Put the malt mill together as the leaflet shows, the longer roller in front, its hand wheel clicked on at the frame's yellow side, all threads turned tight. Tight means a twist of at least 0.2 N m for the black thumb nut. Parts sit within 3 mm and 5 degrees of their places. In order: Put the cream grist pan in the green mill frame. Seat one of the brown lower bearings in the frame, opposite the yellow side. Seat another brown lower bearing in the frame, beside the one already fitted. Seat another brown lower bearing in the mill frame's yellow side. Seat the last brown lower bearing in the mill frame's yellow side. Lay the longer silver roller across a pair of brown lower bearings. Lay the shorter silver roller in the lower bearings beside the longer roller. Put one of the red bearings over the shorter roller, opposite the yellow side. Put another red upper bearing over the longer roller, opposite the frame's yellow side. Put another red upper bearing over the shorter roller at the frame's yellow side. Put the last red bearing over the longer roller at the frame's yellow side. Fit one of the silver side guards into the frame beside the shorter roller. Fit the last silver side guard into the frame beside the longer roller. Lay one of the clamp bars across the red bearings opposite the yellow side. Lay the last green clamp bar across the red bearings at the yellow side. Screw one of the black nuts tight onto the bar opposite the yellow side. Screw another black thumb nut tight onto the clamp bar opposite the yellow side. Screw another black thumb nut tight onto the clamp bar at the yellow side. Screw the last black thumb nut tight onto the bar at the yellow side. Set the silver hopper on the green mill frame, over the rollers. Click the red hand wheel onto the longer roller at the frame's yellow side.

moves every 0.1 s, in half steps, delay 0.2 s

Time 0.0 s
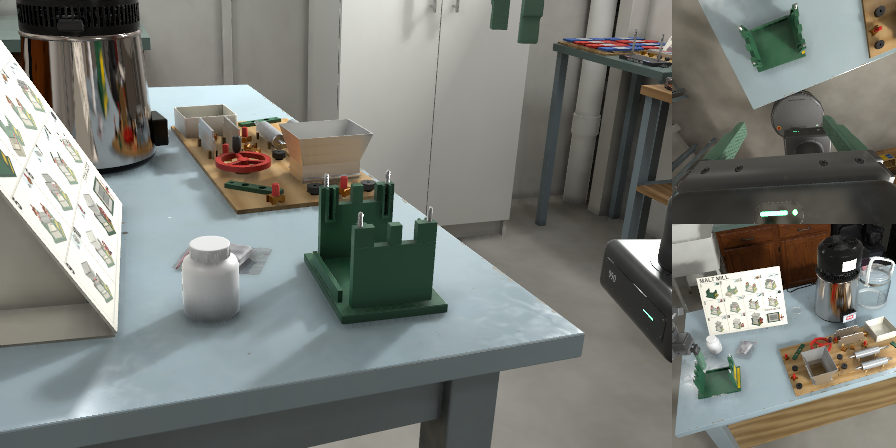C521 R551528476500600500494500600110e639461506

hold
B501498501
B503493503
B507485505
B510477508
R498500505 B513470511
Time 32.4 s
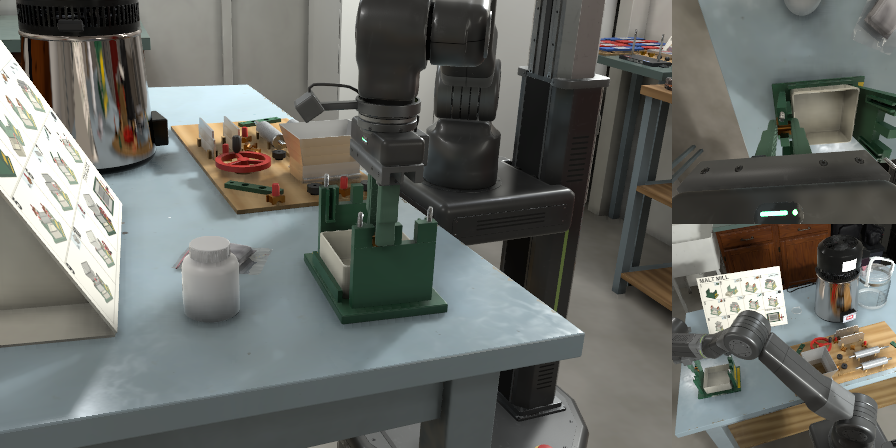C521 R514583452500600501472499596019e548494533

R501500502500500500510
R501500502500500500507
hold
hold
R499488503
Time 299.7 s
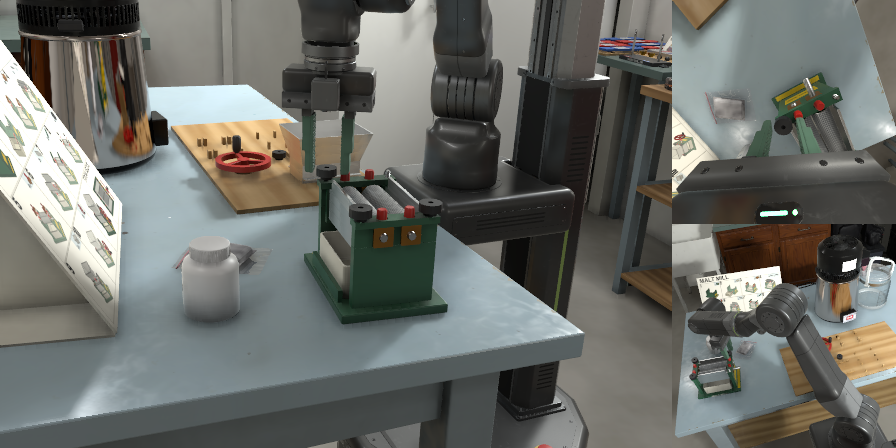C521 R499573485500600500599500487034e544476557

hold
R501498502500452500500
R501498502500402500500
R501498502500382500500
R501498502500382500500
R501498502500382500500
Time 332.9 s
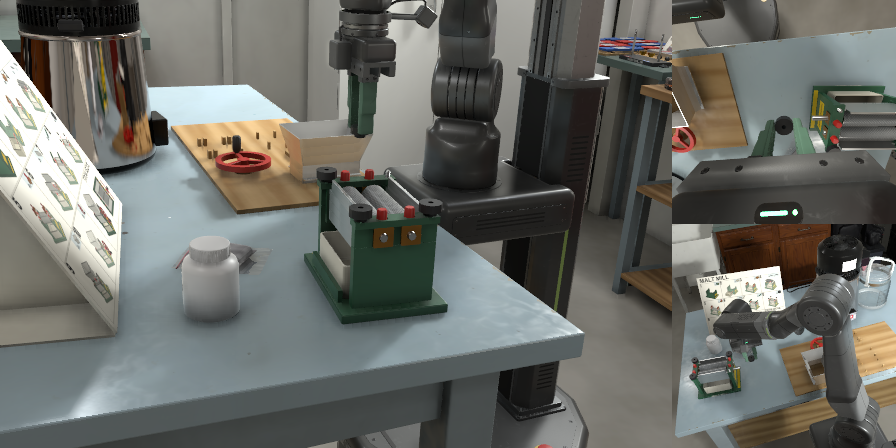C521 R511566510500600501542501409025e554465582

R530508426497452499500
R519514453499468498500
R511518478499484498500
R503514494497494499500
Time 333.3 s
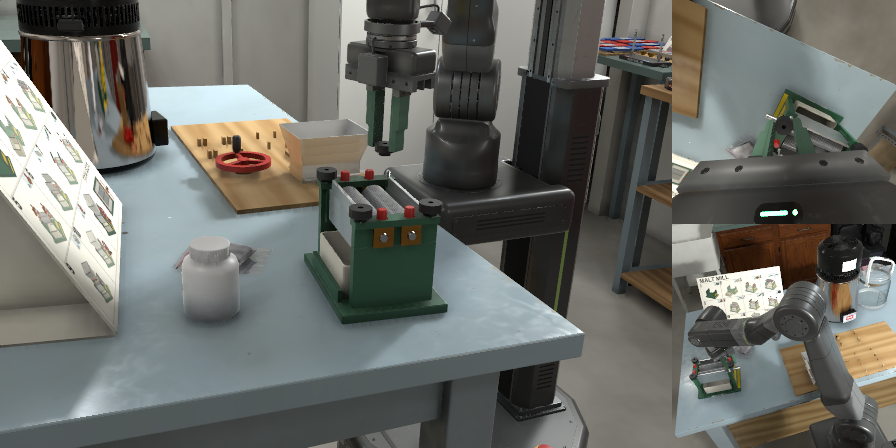C521 R518568491500600501576501435025e554470567

R501504502498498501500
hold
hold
hold
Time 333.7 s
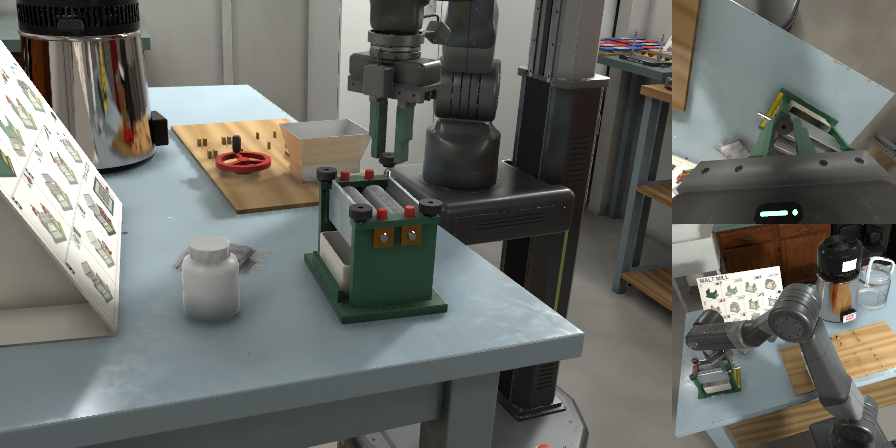C521 R519570490500600500578500437025e554470566

hold
hold
R499498503
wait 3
R499502503
R499506503
R499508503
R501506502
hold
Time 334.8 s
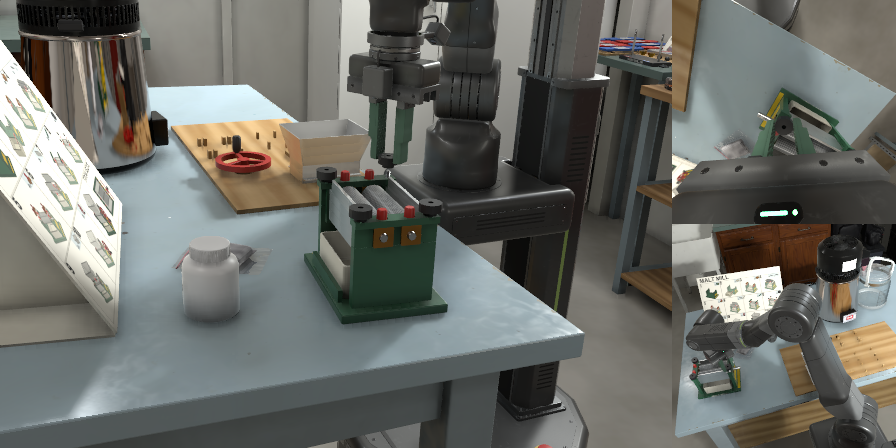C521 R519570491500600500578500437025e554470566

R501500502
R502500503
R503500505
R500498504
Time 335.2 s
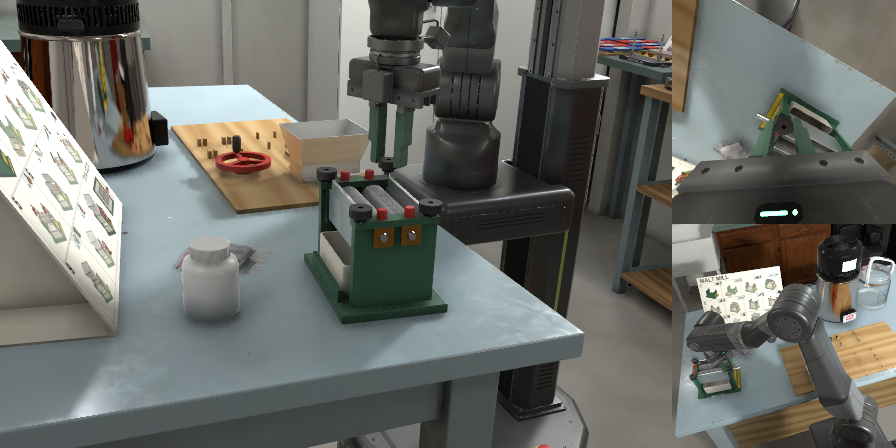C521 R519571490500600500578500437025e554470566

R497498502
R497500499
R502500499
R504498503
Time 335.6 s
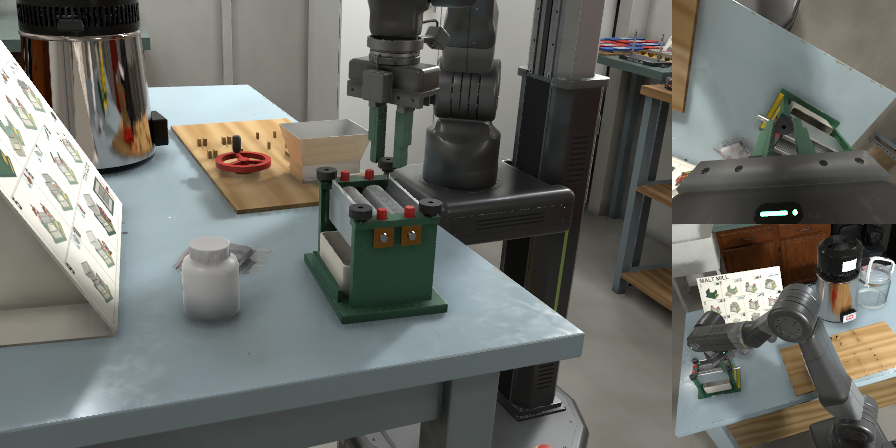C521 R519572491500600500578500437025e554470566

R501500506
R498504505
R498506501
hold
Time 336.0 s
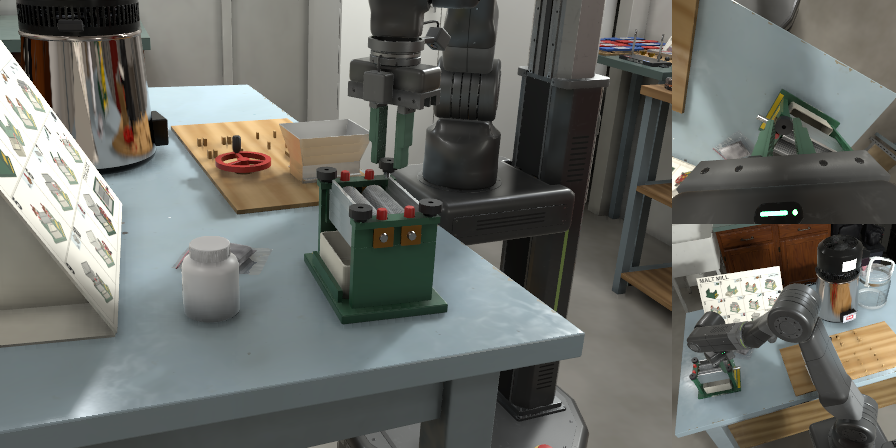C521 R519572491500600500578500437025e554470566

hold
hold
R501500502500548500500
R501500502500596500500
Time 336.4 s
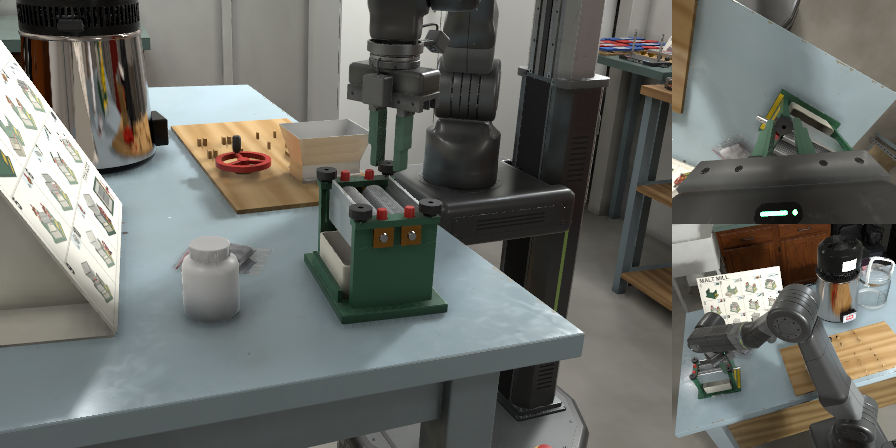C521 R519573491500600500578500437025e553471565

R501500502500614500500
R501500502500614500500
R501500502500614500500
R499500503500614500500
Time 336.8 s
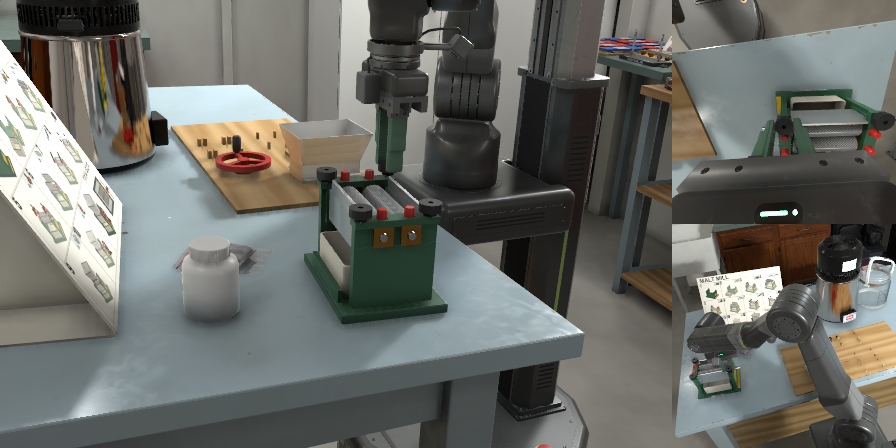C521 R519573491500600500522500402025e553471565

R499498503498614501500
R499498503498616501500
R499498503500616500500
R501498502498614501500
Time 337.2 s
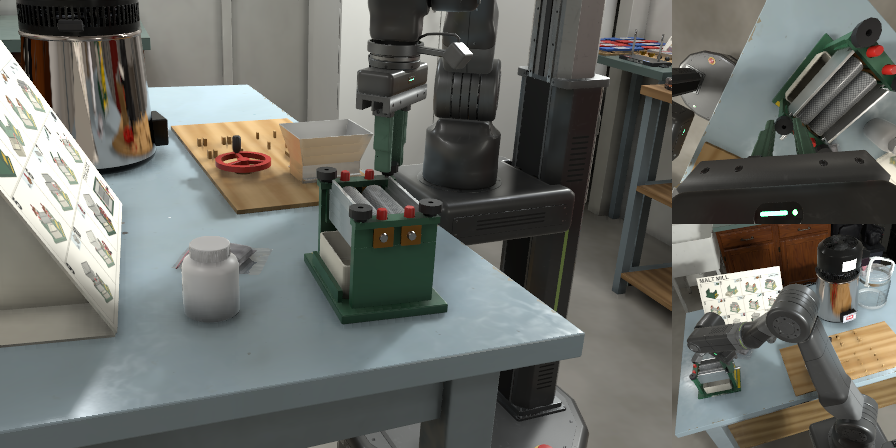C521 R519573491500600500440500420025e553471565

R501498502498614501500
R501498502500614500500
R501498502500614500500
R501498502498616501500
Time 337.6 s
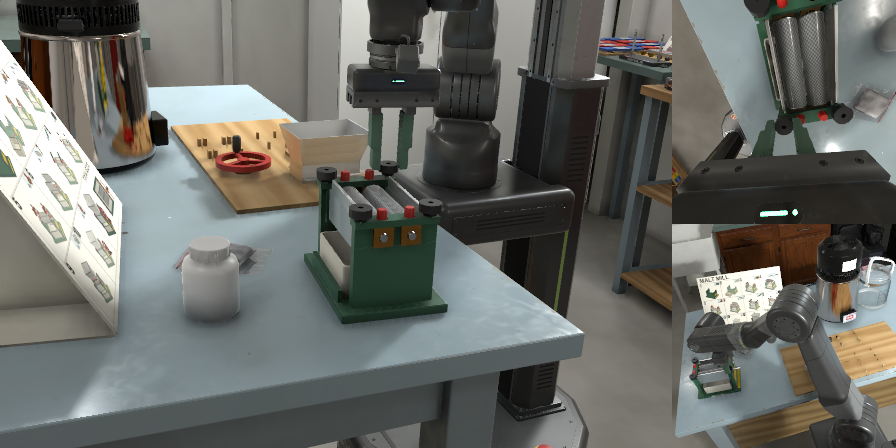C521 R519573491500600500400500493025e553471565

R501498502498616501500
R501498502500614500500
R502498503500614500500
R502498503498614501500
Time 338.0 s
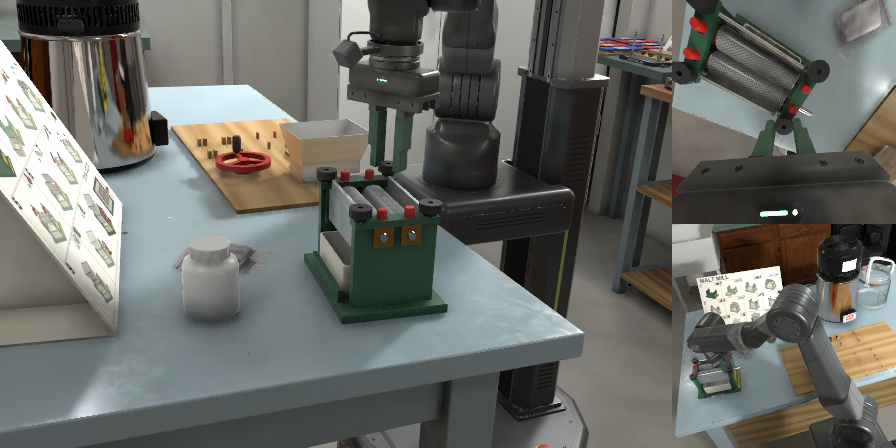C521 R519573491500600500430500572025e553471565

R501498502498614501500
R501498502500616500500
R501498502497616499500
R501498502497614499500
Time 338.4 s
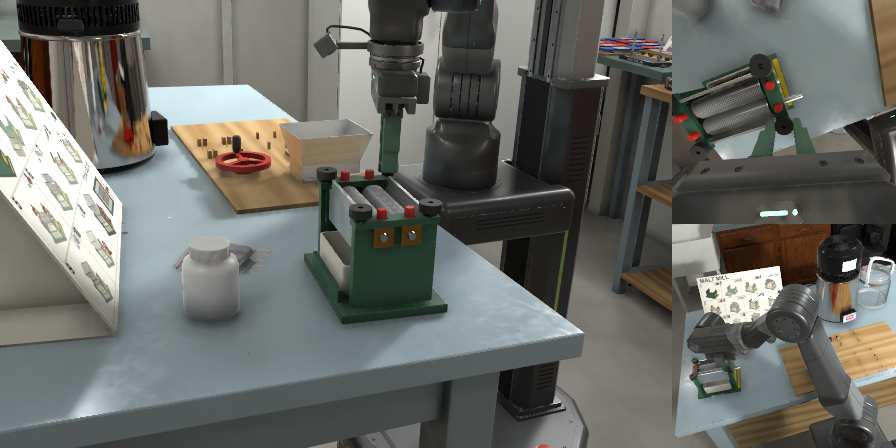C521 R519573491499600500508500600025e553471565

R501498502498614501500
R501498502498614501510
R501498502498616501509
R501498502498608501500
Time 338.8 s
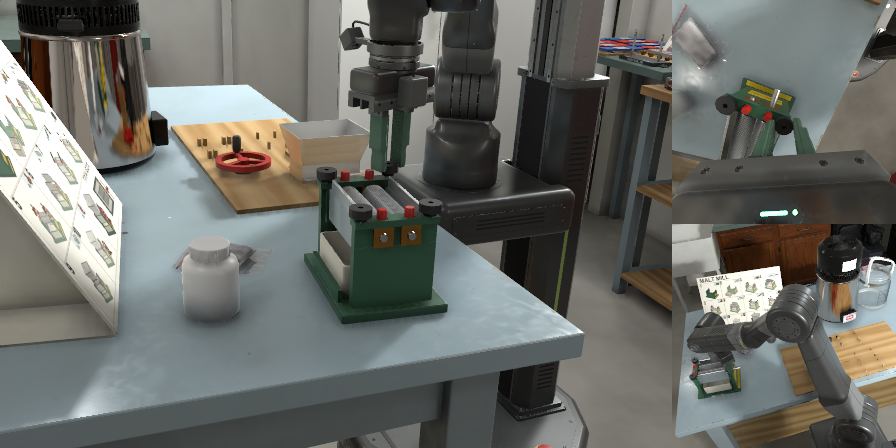C521 R519573491500600500581500558025e553471565

R501498502498566501500
R501498502500524500500
hold
hold
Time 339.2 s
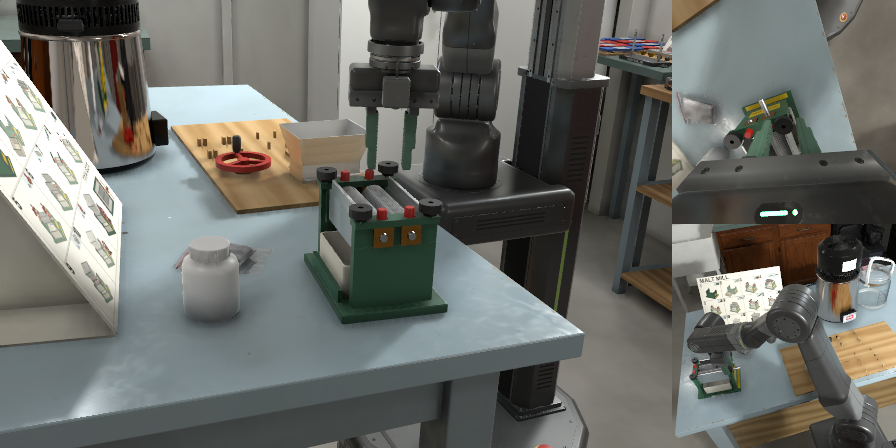C521 R519573491500600500600500500034e554471565

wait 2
R499498503500450500500
R499498503500400500500
R499498503500382500500
R501500502500382500500
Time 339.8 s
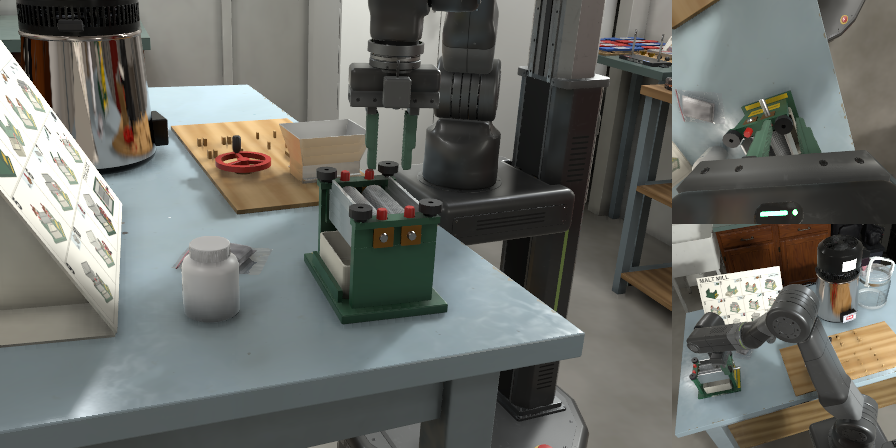C521 R519573491500600501599500514034e553471565

R501500502500380500500
R501498502500380500500
R499498503500382500500
R499498503500382500500
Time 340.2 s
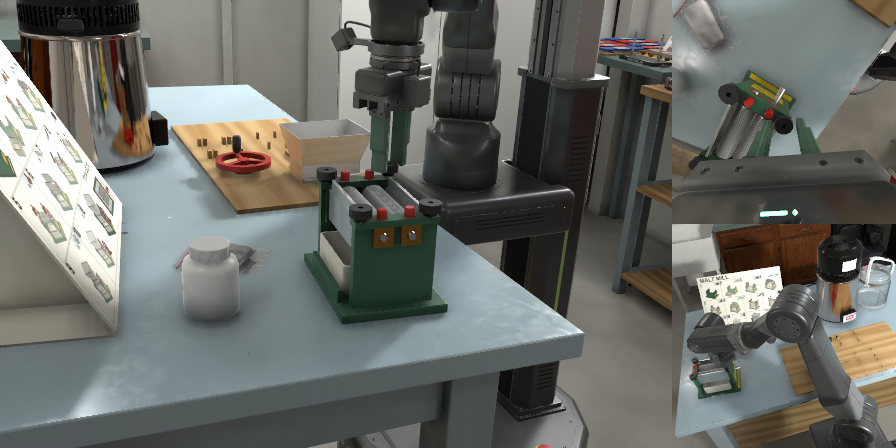C521 R519573491499600500551500586034e554471565

R499498503502380499500
R501498502502380499500
R501500502500382500500
R501500502500382500500
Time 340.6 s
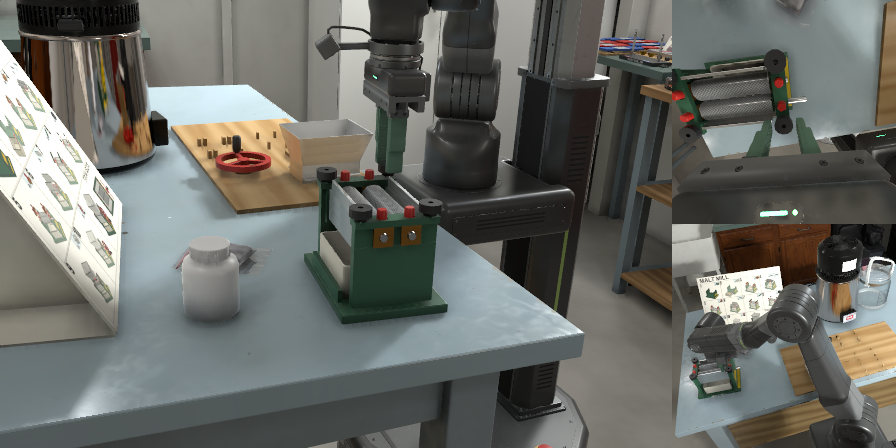C521 R519573491499600500465500594034e554471565

R499498503500382500500
R499498503500380500500
R501498502500380500500
R501498502500382500500
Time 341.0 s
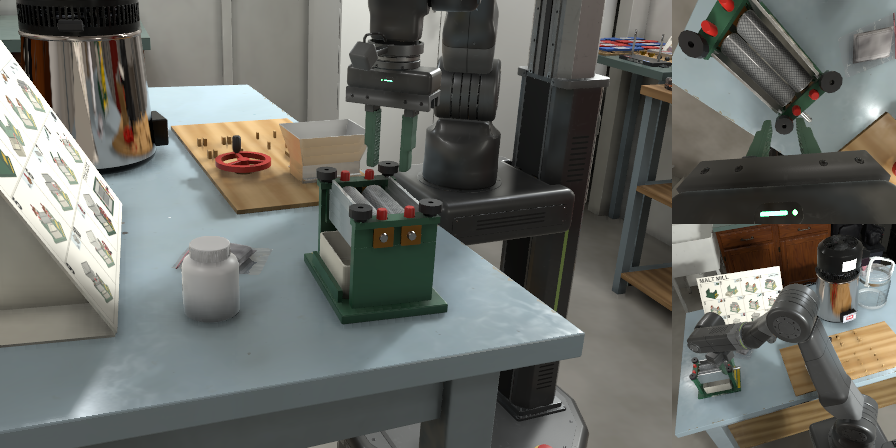C521 R519573491500600500405500532034e553471565

R501498502500382500500
R499498503500380500500
R499500503500380500500
R501500502500382500500
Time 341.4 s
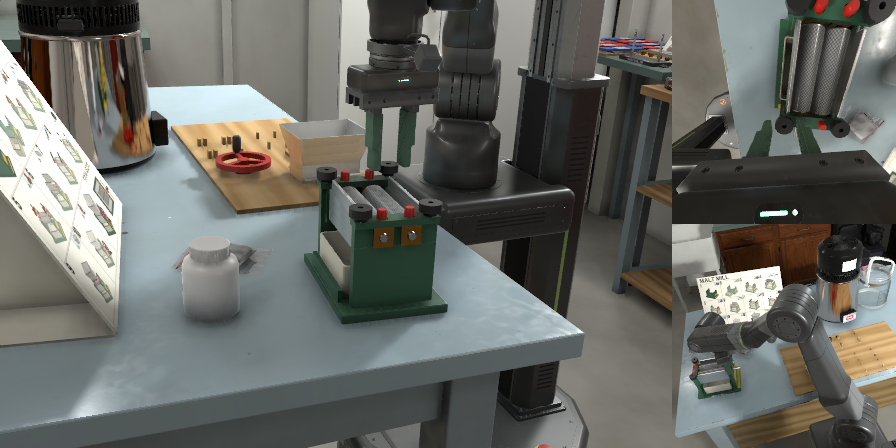C521 R519573491500600500416500446034e553471565

R501498502500382500500
R501498502498380501500
R499498503498380501500
R499498503500382500484
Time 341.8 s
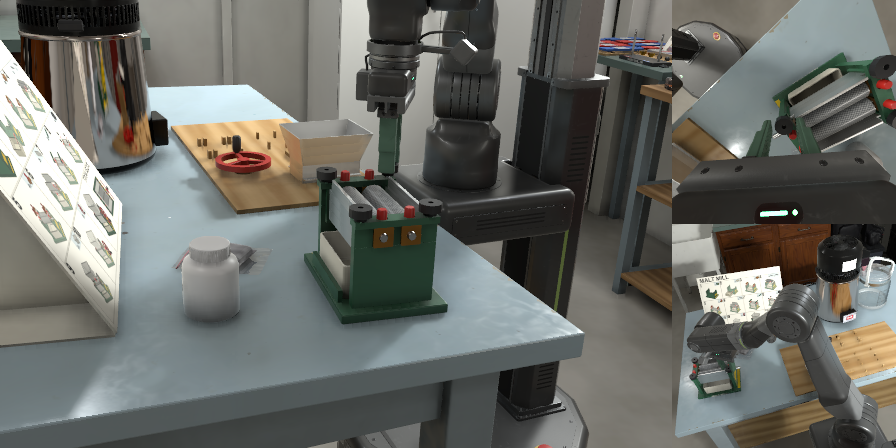C521 R519573491500600500490500401034e553471565

R499498503501382502500
R501500502500398500500
R501498502500480500500
R501498502500568500500
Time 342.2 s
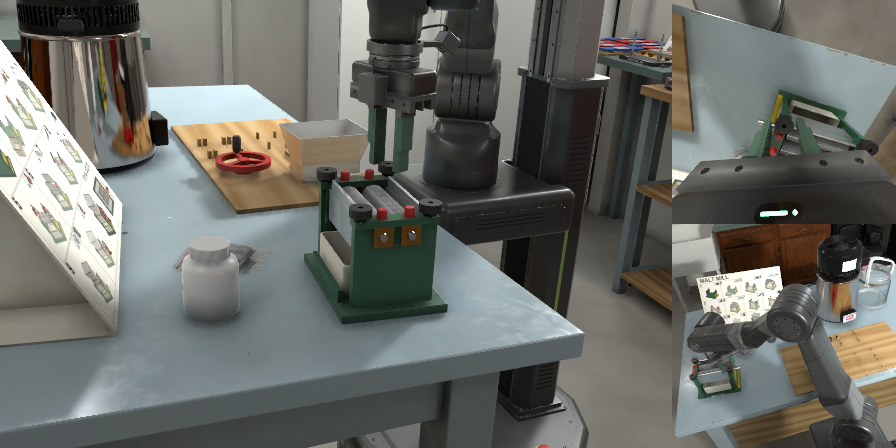C521 R519573491500600500571500430034e553471565

R501498502498610501500
R501498502498620501500
R501498502500620500490
R501498502499620498500
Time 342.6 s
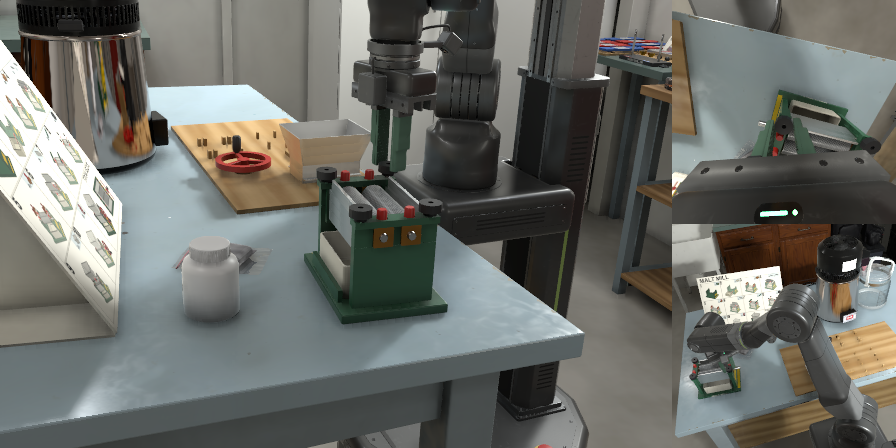C521 R519573491500600500550500414026e554471565

R499498503499618498500
R499498503500618500500
R499498503498620501500
R499498503498620501500
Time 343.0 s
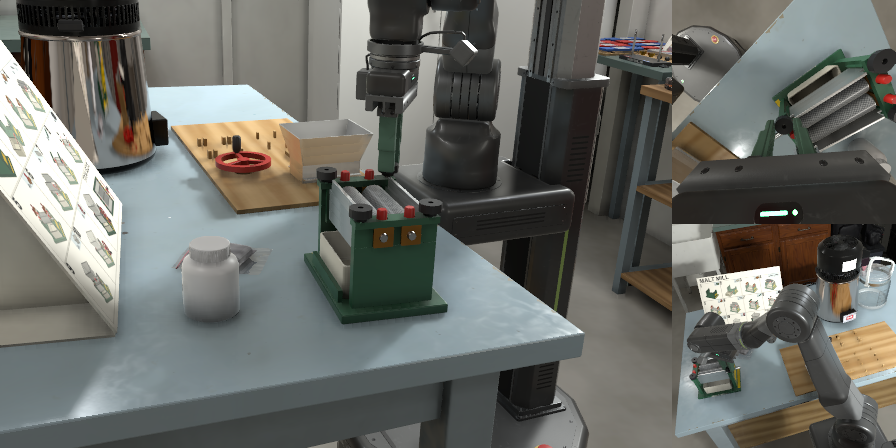C521 R519573491500600500464500407026e553471565

R501498502500618500500
R501498502500618500500
R501498502498620501500
R501498502500620500500
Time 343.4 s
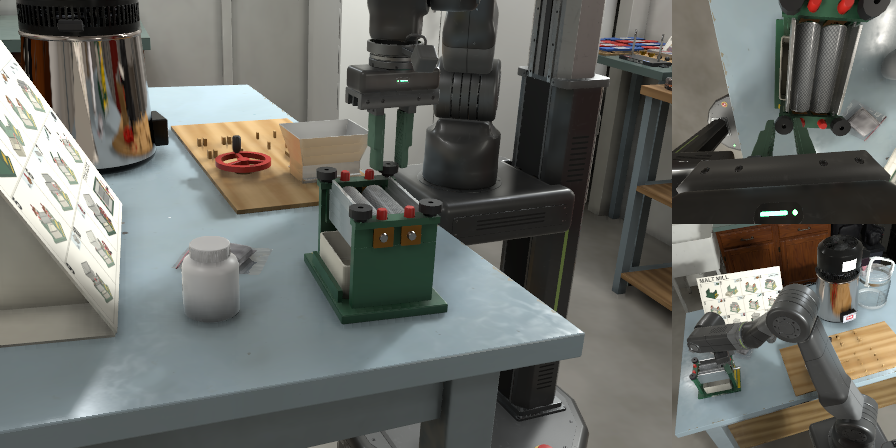C521 R519573491500600500405500470026e553471565

R501498502500618500500
R501498502500618500500
R501498502498620501500
R501498502498620501500
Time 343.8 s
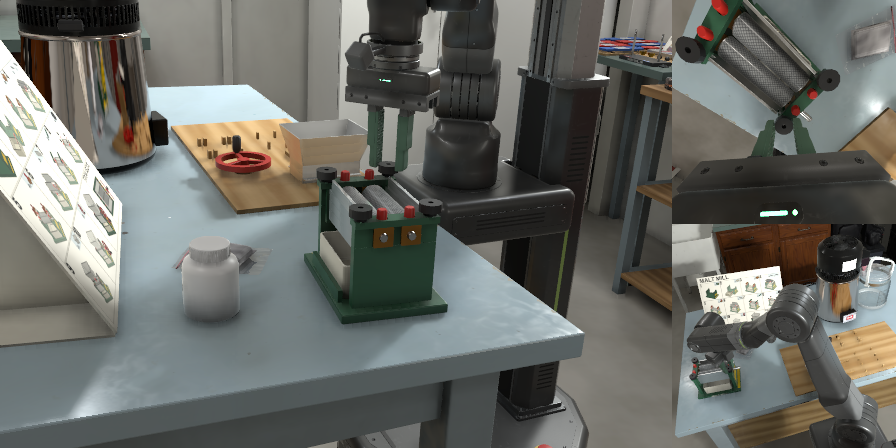C521 R519573491500600500417500556026e553471565

R501498502500618500500
R501498502500618500500
R501498502500620500500
R501498502500620500500
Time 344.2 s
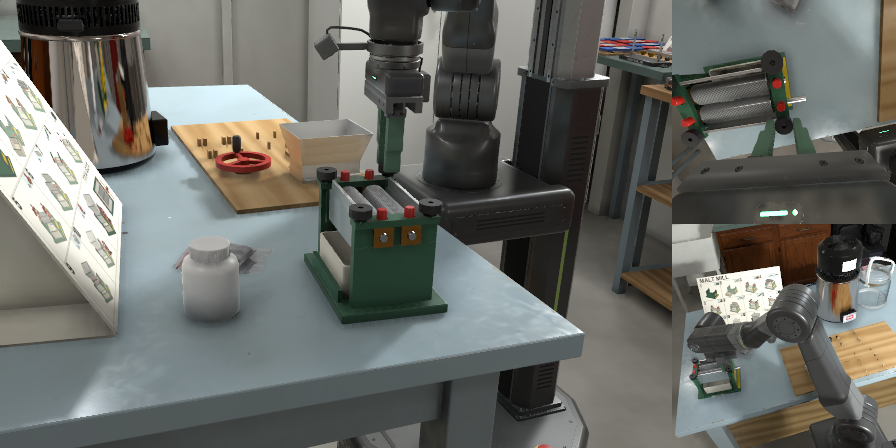C521 R519573491500600500491500600025e553471565

R501498502498618501500
R501498502498618501510
R501498502500620500509
R501498502498612501500
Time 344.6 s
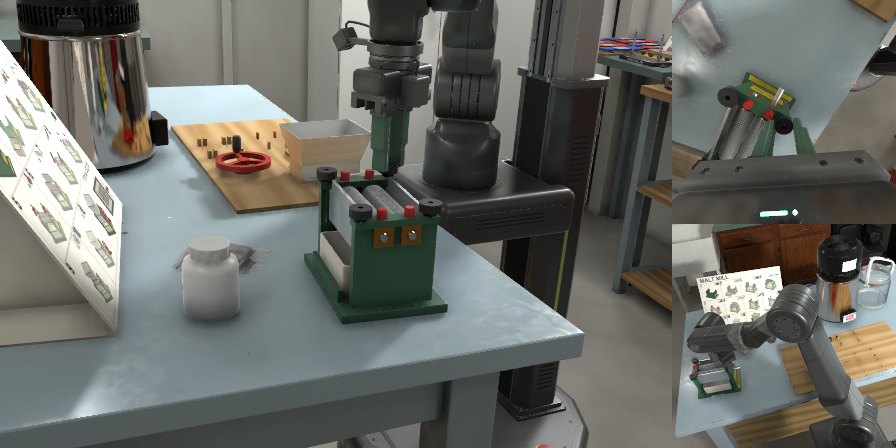C521 R519573491500600500572500569025e553471565

R501498502498568501500
R501498502498524501500
hold
hold
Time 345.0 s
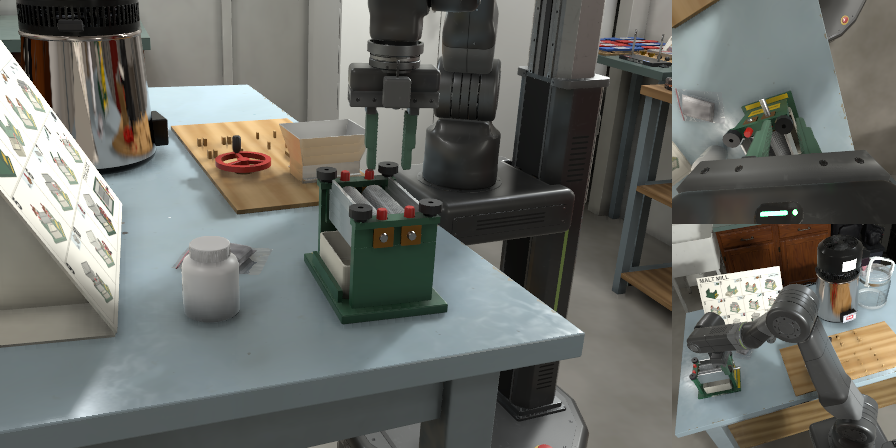C521 R519573491500600500600500502035e553471565

hold
hold
R501500502500450500500
R501500502500400500500
R499498503500382500500
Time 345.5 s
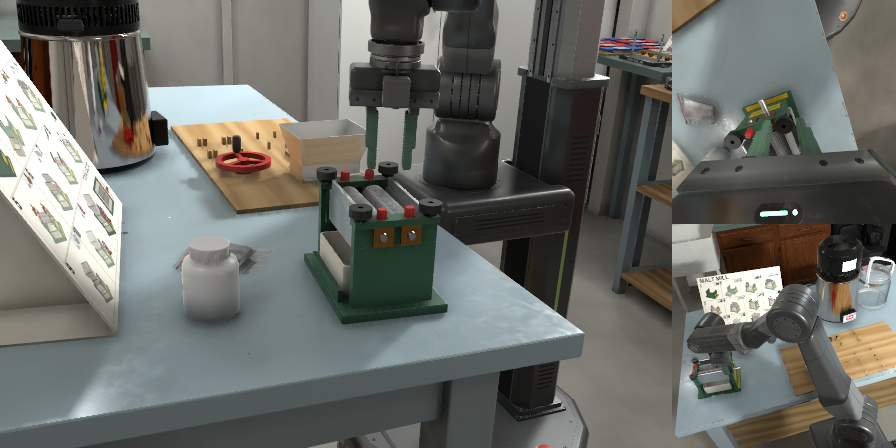C521 R519573491499600500600501501034e554471565

R499498503500382500500
R499498503502382499500
R501498502502382499500
R501498502500382500500
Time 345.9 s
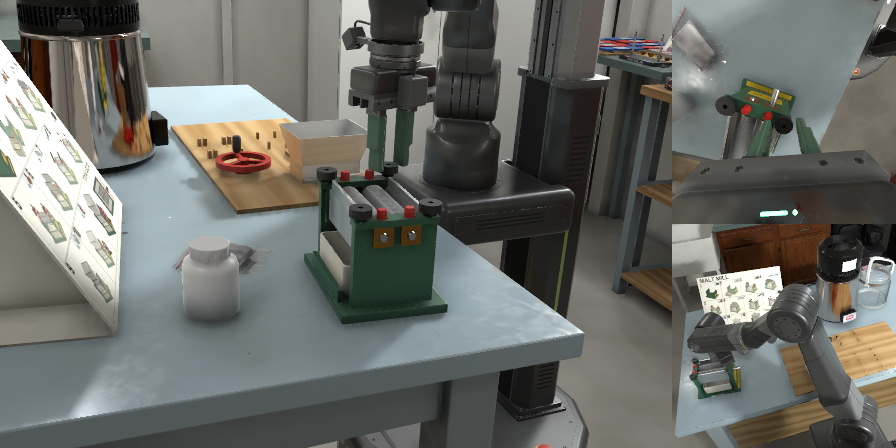C521 R519573491499600500569501573034e554471565

R501498502500380500500
R499498503500380500500
R499500503500382500500
R499500503500382500500
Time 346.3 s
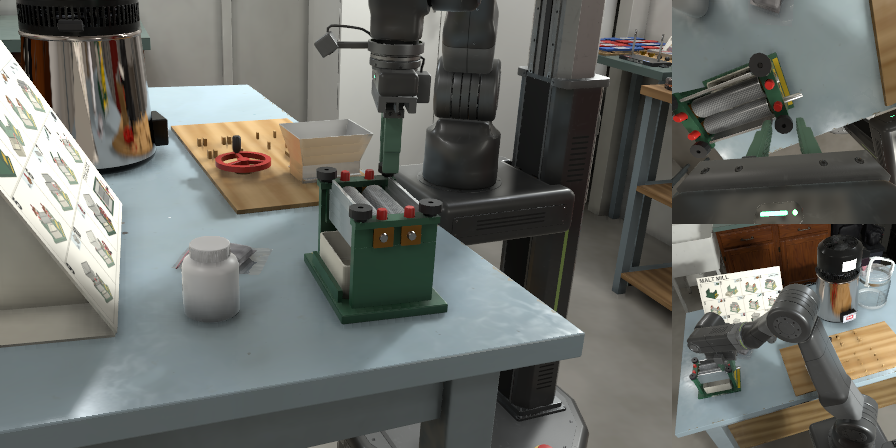C521 R519573491500600500486500599034e554471565

R501498502500382500500
R501498502500382500500
R501498502500380500500
R501498502501380502500
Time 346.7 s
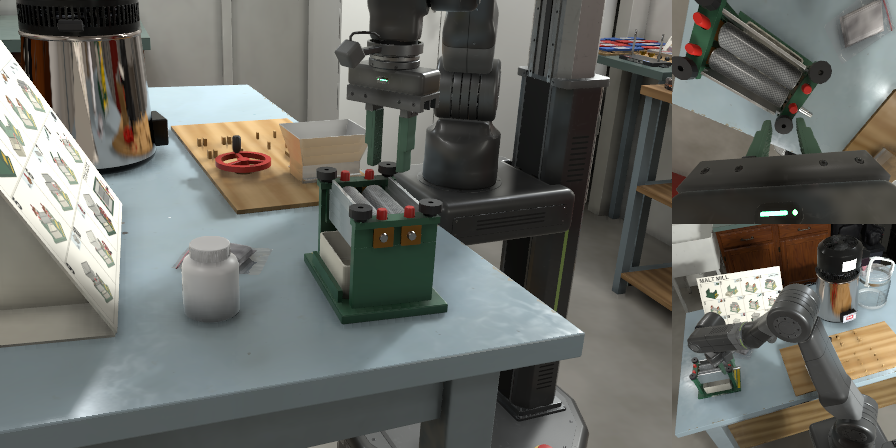C521 R519573491500600500414500552034e553471565

R499498503501382502500
R499500503500382500500
R499500503500382500500
R501498502500382500500
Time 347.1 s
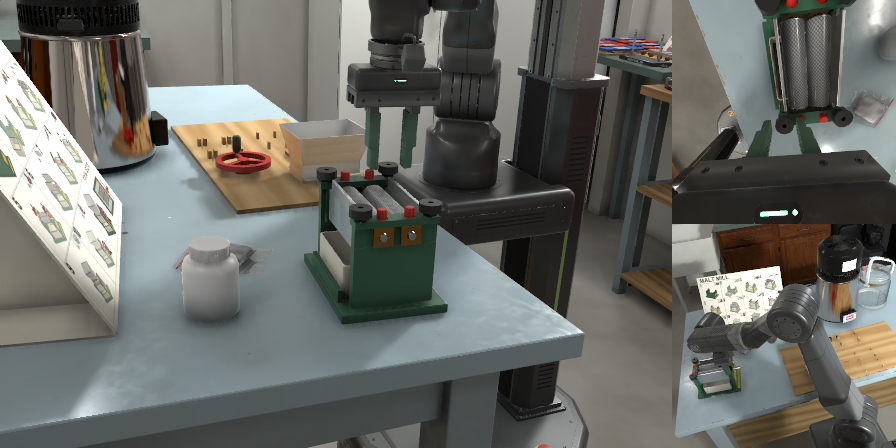C521 R519573491499600500406499465034e554471565

R501498502500380500500
R501498502500380500500
R499498503500382500500
R499498503500382500500
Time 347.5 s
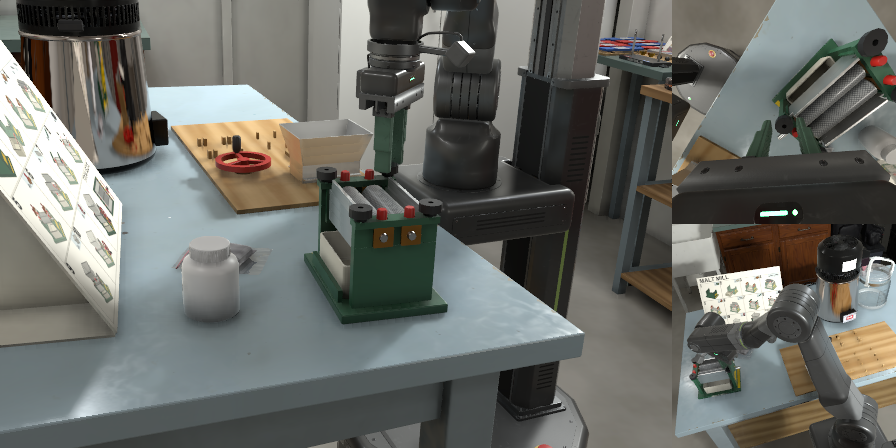C521 R519573491500600500468500405034e553471565

R501498502500382500484
R501500502500380500500
R501500502500396500500
R499498503500480500500
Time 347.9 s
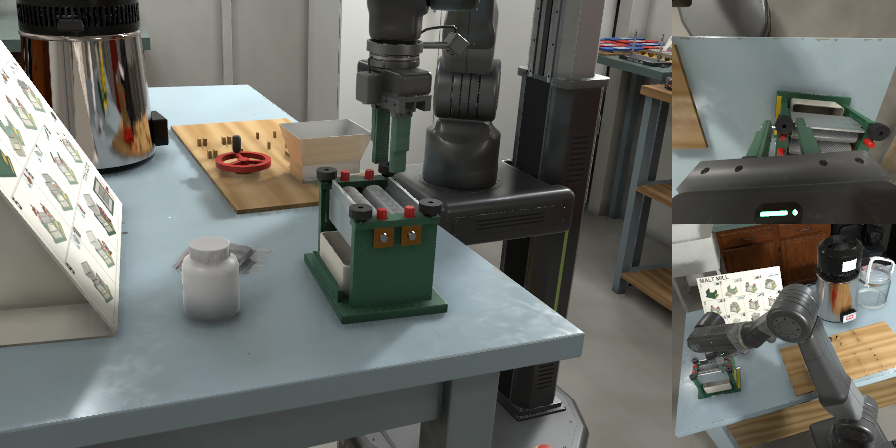C521 R519573491500600500554500416034e553471565

R500498500498570501500
R500498500498612501500
R500498500500620500500
R501498502500620500490
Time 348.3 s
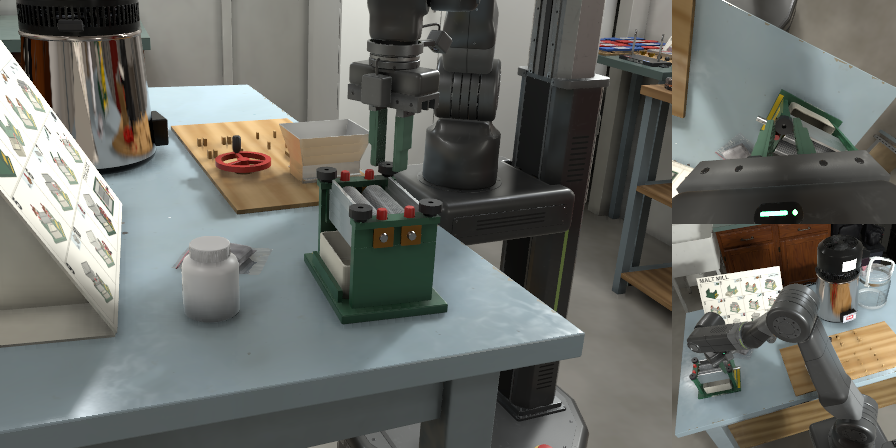C521 R519573491500600500568500427026e553471565

R499498503498618501500
R499498503498618501500
R499498503498620501500
R499498503498620501500
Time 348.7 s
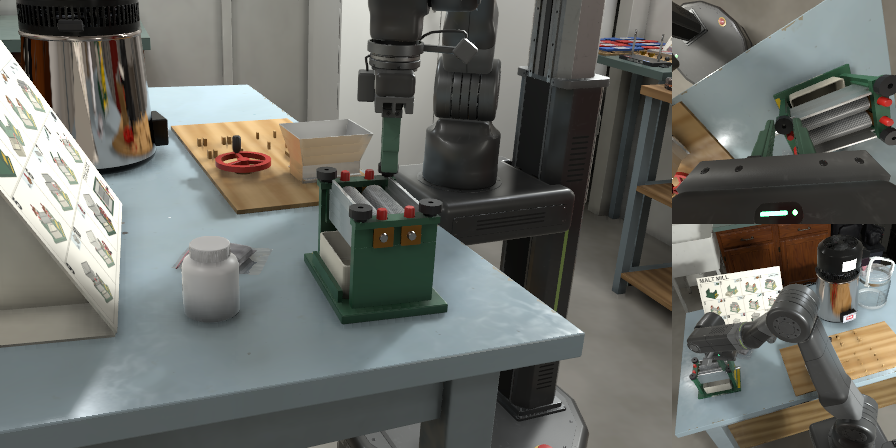C521 R519573491500600500485500401026e554471565

R499498503498618501500
R499498503498618501500
R499498503498620501500
R499498503500620500500
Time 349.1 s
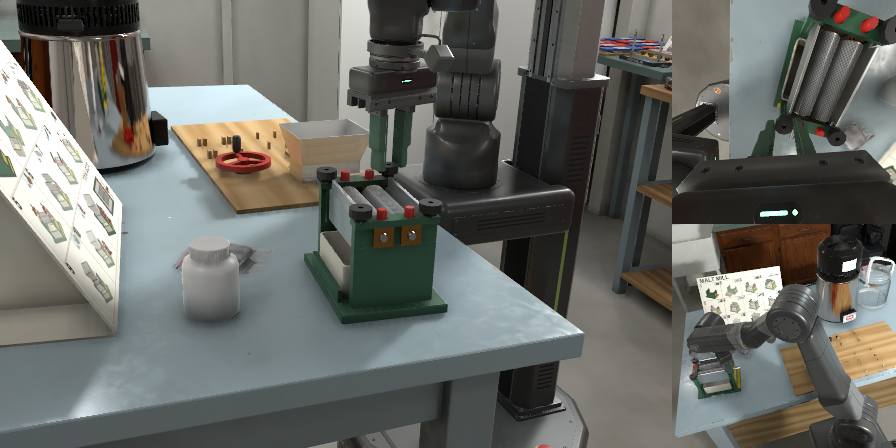C521 R519573491500600500409500460026e553471565

R501498502500618500500
R502498503500618500500
R502498503500620500500
R502498503500620500500
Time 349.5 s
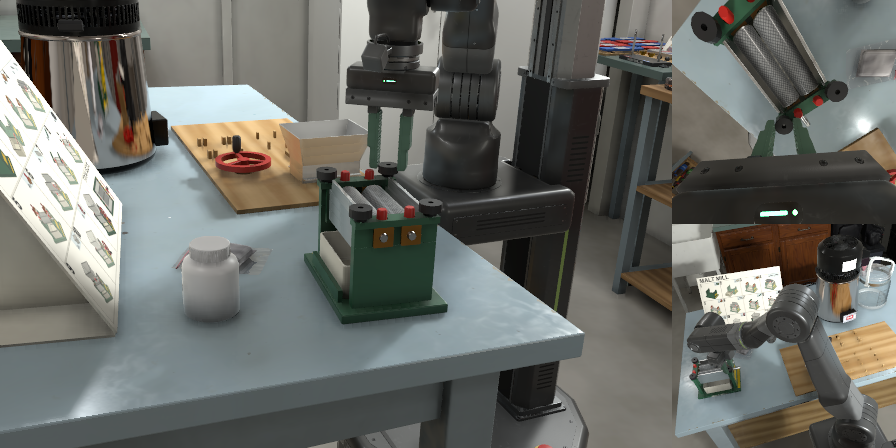C521 R519573490500600500407500536026e553471565

R502498503500618500500
R501498502500618500500
R501498502500618500500
R501498502500620500500
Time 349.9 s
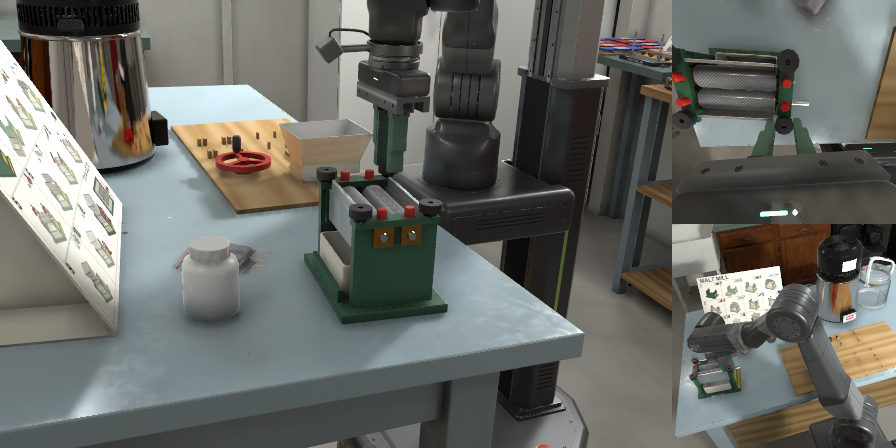C521 R519573491500600500470500595026e553471565

R501498502500620500500
R501498502500618500500
R501498502500618500510
R501498502498620501508
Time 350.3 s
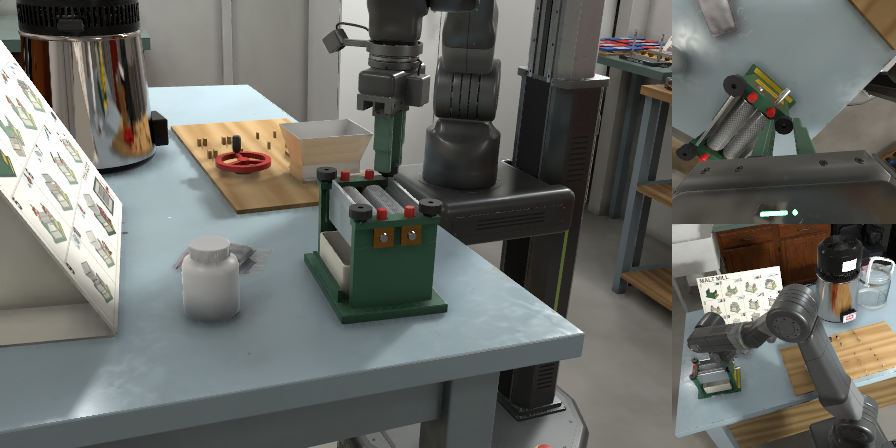C521 R519573491500600500555500583026e553471565

R501498502498612501500
R501498502500570500500
hold
hold
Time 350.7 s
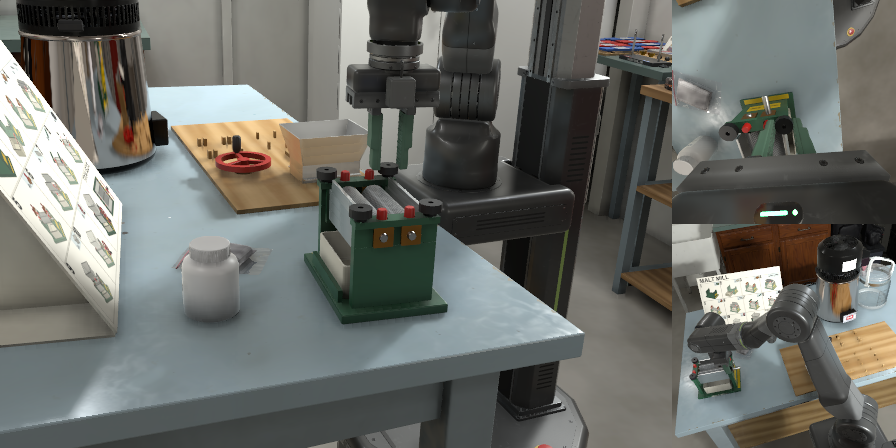C521 R519573491500600500599500511026e553471565

hold
hold
hold
R501498502500450500500
R501498502500402500500
